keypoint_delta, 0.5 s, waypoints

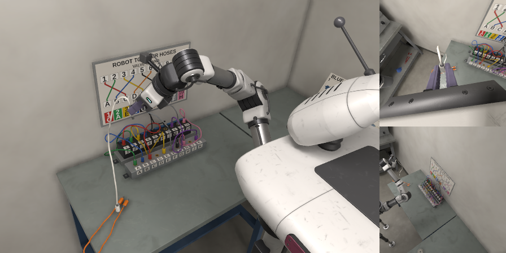R -129 488 732, -65 73 22, 31 -1 95, 14. Base. Camera 1025, 3 60 80, 100 -6 0

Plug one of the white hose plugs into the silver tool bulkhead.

R500500501504500511495500485 B500500500
